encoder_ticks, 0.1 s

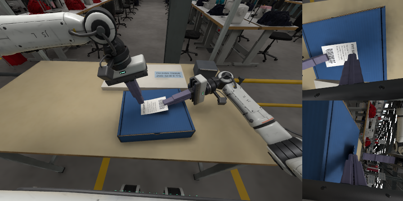R joints 44 31 -37 79 -58 88 -164, 443 -45 910, -32 92 -25, -3 25 97, 0. L joints 104 35 -94 107 -74 76 -102, 428 60 940, 3 -26 -97, -12 96 -26, 0. Torso joints 291. Base. Head 3 49. Camera 148 4 1258, 66 3 -75, 5 -100 0
2544,2404,1623,2945,1386,3044,177,0,3237,2451,981,3269,1201,2916,892,0,291,0,0,2048,2081,2602

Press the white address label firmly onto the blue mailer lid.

2543,2404,1622,2944,1385,3044,176,0,3220,2435,972,3267,1181,2897,904,0,291,0,0,2048,2082,2602
